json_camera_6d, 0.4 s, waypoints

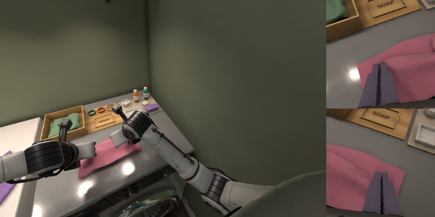R -170 130 601, -38 33 86, 76 -42 50, 2. L -300 174 549, -15 26 96, 97 -17 19, 4. Head -27 40. Camera 524, 0 -77 -64
{"right": {"position": [-0.170, 0.130, 0.601], "rotation": [-0.527, -0.845, 0.091, 0.759, -0.419, 0.498], "gripper": 0.002}, "left": {"position": [-0.300, 0.174, 0.549], "rotation": [-0.207, -0.952, 0.224, 0.968, -0.165, 0.191], "gripper": 0.004}, "head": [-0.473, 0.698]}

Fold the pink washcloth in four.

{"right": {"position": [-0.185, 0.122, 0.624], "rotation": [-0.548, -0.832, 0.091, 0.742, -0.433, 0.512], "gripper": 0.002}, "left": {"position": [-0.304, 0.167, 0.573], "rotation": [-0.226, -0.946, 0.233, 0.961, -0.177, 0.212], "gripper": 0.003}, "head": [-0.458, 0.681]}
